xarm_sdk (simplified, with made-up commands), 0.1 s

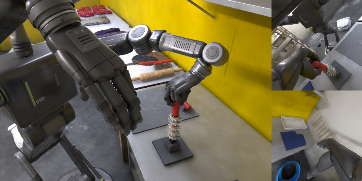R 551 -132 524, 0 0 -100, 100 0 0, 96, tips 15 -12 123, 21 106 124, 4 106 125, -13 107 122, -28 104 102. L 523 249 278, -1 -1 -100, 79 61 -1, 21, tips 15 -29 124, 24 -64 126, 6 -65 125, -10 -43 56, -22 -42 51. Base. Camera 750 -316 731, -50 67 -55, 82 58 -4
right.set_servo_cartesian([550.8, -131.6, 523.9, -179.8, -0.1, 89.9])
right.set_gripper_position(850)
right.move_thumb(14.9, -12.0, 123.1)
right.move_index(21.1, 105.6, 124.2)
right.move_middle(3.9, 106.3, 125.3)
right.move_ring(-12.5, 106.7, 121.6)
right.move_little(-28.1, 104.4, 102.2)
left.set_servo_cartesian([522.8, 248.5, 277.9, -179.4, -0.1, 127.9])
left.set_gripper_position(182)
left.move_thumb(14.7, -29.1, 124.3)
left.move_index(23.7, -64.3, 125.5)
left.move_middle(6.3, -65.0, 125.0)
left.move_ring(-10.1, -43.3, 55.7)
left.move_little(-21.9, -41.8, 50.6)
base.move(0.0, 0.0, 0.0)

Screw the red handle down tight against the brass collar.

right.set_servo_cartesian([550.8, -131.8, 523.9, -179.8, -0.1, 89.9])
left.set_servo_cartesian([522.8, 248.1, 277.8, -179.4, -0.1, 129.5])
left.set_gripper_position(62)
left.move_thumb(14.7, -30.5, 123.8)
left.move_index(23.7, -63.8, 125.0)
left.move_middle(6.3, -64.5, 124.5)
left.move_ring(-10.4, -42.7, 55.9)
left.move_little(-21.5, -41.8, 50.6)
